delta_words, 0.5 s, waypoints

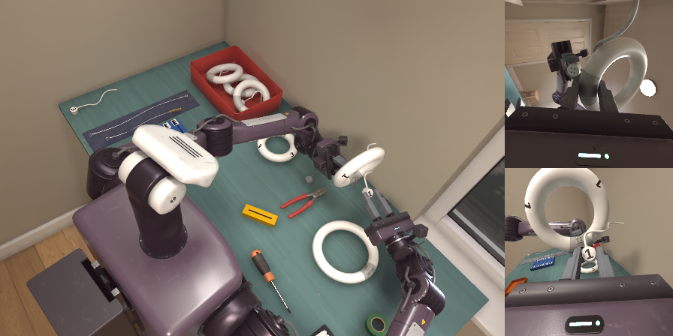R 384 862 547, -38 -9 92, 92 7 38, 24. L 339 859 606, 44 -35 -83, -29 -93 24, 29. Base. Camera 1134, 7 81 58, 100 -8 0

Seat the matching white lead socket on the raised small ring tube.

R down 1 close 23 L left 1 tipaway 0 close 28
